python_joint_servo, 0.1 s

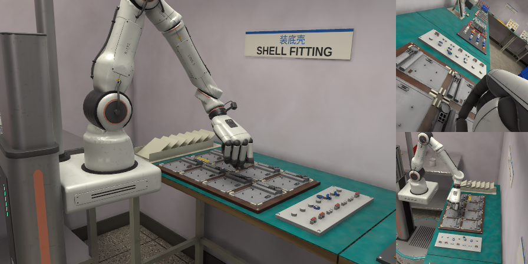R joints 0 12 132 -70 57 116, 471 -135 47, 1 -1 -100, 2 -100 1, 0, tips 24 54 155, 26 76 157, 9 64 89, -14 60 79, -31 59 72. Torso joints 484. Base. Camera -341 -998 456, 58 78 -23, 81 -59 2
arm.servo_j([-0.004, 0.218, 2.311, -1.218, 0.994, 2.031])
arm.gripper.move(0.000)
arm.move_thumb(0.024, 0.054, 0.155)
arm.move_index(0.026, 0.076, 0.157)
arm.move_middle(0.009, 0.064, 0.089)
arm.move_ring(-0.014, 0.060, 0.079)
arm.move_little(-0.031, 0.059, 0.072)
torso.move(0.484)
base.move(0.000, 0.000, 0.000)

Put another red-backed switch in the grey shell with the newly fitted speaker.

arm.servo_j([-0.136, 0.180, 2.364, -1.153, 1.044, 2.071])
arm.gripper.move(0.001)
arm.move_thumb(0.027, 0.073, 0.144)
arm.move_index(0.031, 0.057, 0.145)
arm.move_ring(-0.014, 0.060, 0.080)
